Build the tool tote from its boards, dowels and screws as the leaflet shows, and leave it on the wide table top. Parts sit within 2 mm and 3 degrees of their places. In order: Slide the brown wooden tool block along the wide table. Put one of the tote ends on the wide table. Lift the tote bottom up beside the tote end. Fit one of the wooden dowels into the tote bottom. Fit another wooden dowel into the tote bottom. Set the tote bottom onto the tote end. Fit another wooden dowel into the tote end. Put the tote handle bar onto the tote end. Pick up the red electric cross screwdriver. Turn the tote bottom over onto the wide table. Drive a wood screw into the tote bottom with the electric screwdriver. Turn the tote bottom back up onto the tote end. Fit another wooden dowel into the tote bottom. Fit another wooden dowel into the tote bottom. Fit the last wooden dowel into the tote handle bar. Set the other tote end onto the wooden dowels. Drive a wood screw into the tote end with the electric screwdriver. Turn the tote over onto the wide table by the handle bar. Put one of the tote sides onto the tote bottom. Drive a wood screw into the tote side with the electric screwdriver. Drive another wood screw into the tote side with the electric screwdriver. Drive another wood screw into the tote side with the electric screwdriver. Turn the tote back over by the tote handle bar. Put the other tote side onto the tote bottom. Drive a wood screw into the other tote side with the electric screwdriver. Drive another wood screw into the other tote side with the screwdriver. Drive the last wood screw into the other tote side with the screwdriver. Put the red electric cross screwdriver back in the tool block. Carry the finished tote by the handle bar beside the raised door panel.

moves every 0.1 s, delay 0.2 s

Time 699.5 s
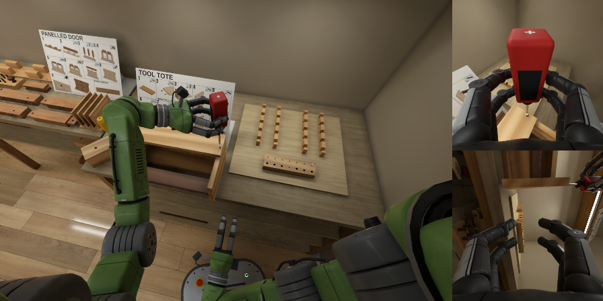C556 R502681297522493597499400493036t518474647i518526646m482526646r482474646e539629249 L494614356590533528530499405035t520525646i518475645m482476644r482526646e445630270

L500498497i498550470m498549467r498449470
L501501497i498550470m498549467r498449470
L501502498i498550470m498549467r498449470
Li498550470m498549467r498449470
L500501499t499462481i498550470m498549467r498449470
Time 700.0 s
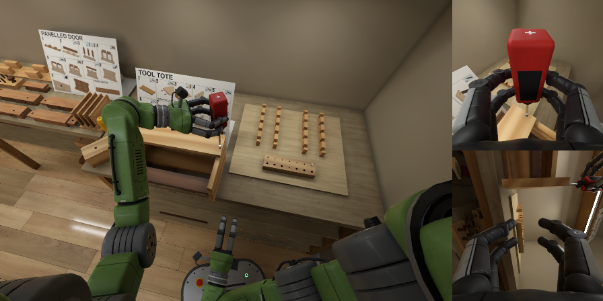C556 R502681296522493597499400493036t518474647i518526646m482526646r482474646e539629249 L494614355590533528530499405035t520525646i518475645m482476644r482526647e445630270

Li498550470m498549467r498449470
Li498550470m498549467r498449470
Li498550470m498549467r498449470
Li498550470m498549467r498449470
Li498550470m498549467r498449470
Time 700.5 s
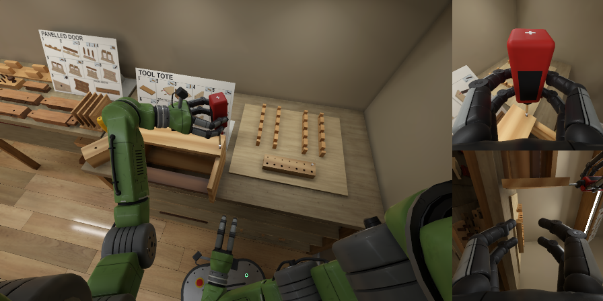C556 R502681297522493597499400493036t518474647i518526646m482526646r482474646e539629249 L494614355590533528530499405035t519525646i518475645m482475644r482526646e445630270

L500503499i498550470m498549467r498449470
L500506499i498550470m498549467r498449470
L500508499i498550470m498549467r498449470
L501509499i498550470m498549467r498449470
L501509499i498550470m498549468r498449470
Li498550470m498549468r498449470
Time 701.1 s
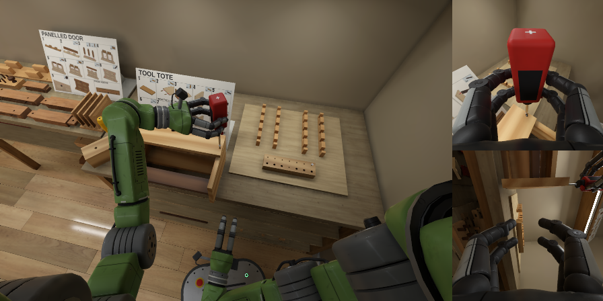C556 R502681297522493597499400493036t518474647i518526646m482526646r482474646e539630249 L494615355590532528530500405035t519526646i518475645m482476644r482526646e445630270

L500510501i498550470m498549468r498449470
Li498550470m498549468r498449470
Lt499461479m500548472r500449467
hold
hold
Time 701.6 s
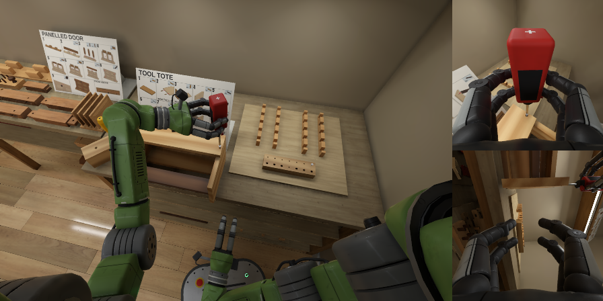C556 R502681297522493597499400493036t518474647i518526646m482526646r482474646e539630249 L494615355590532529530500405035t520525646i518475645m482476644r482526646e445631270

L501509501
hold
hold
L500508500
hold
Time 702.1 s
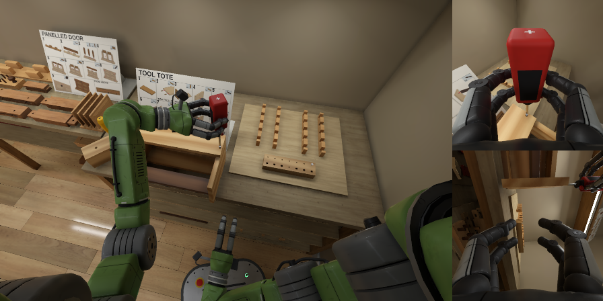C556 R502681297522493597499400493036t518474647i518526646m482526646r482474646e539630249 L494616355590532529530500405035t519525646i518475645m482475644r482526646e445631270

hold
hold
hold
hold
hold
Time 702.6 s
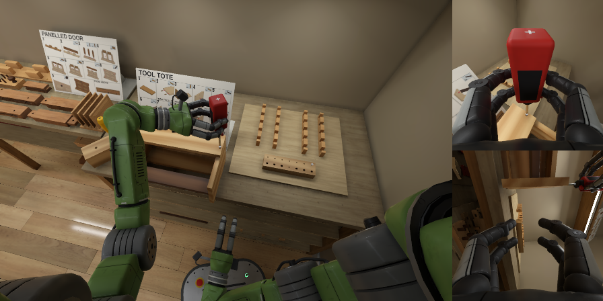C556 R502681297522493597499400493036t518474647i518526646m482526646r482474646e539630249 L494616355590532529530500405035t519525646i518475645m482475644r482526646e445631269

L501507500
hold
L500508500
hold
hold
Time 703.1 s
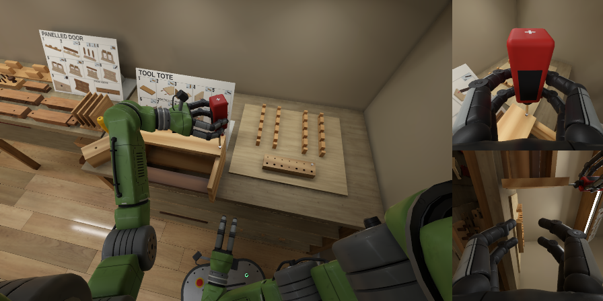C556 R502681297522493597499400493036t518474647i518526646m482526646r482474646e539629249 L494616355590532529530500405035t519525646i518475645m482475644r482526646e445631269

hold
L501508501
hold
hold
L500508500
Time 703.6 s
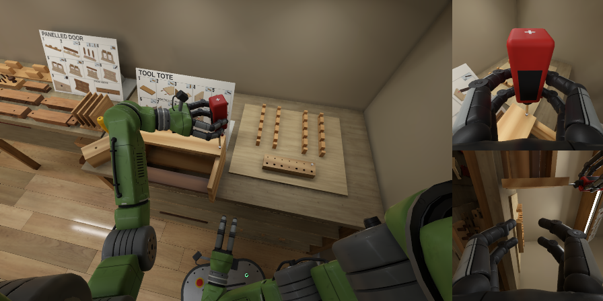C556 R502681297522493597499400493036t518474647i518526646m482526646r482474646e539629249 L494616355590532529531500405035t519525646i518475645m482475644r482526646e445631269

hold
hold
L501508500
L501509500
hold
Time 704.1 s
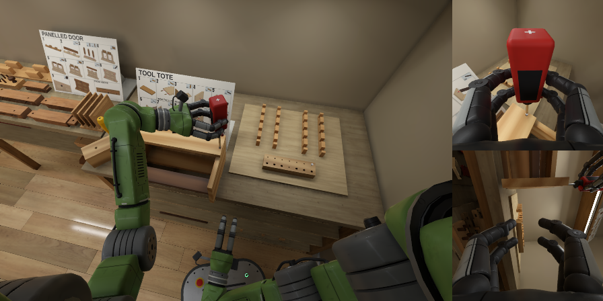C556 R502681297522493597499400493036t518474647i518526646m482526646r482474646e539629249 L494617355590532529531500405035t519525646i518475645m482475644r482526646e445631269

hold
L500509501
hold
hold
hold
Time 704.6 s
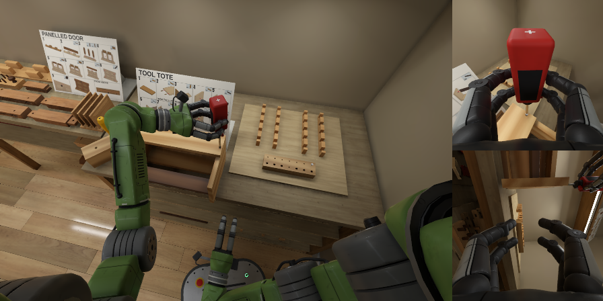C556 R502681297522493597499400493036t518474647i518526646m482526646r482474646e539630249 L494617355590532529531500405035t519525646i518475645m482475644r482526646e445631269

L501509500
Lr500449468
L500509500
hold
L501510501
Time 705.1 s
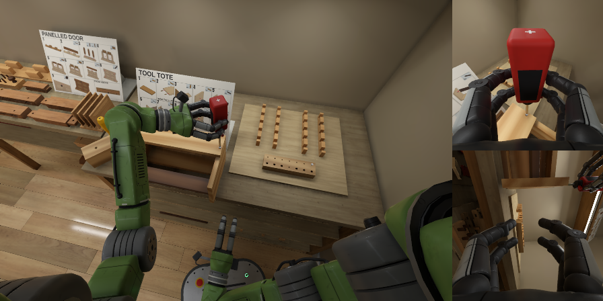C556 R502681297522493597499400493036t518474647i518526646m482526646r482474646e539630249 L494617355590532529531500405035t519525646i518475645m482475644r482526646e445631269

hold
hold
hold
L500510500
hold
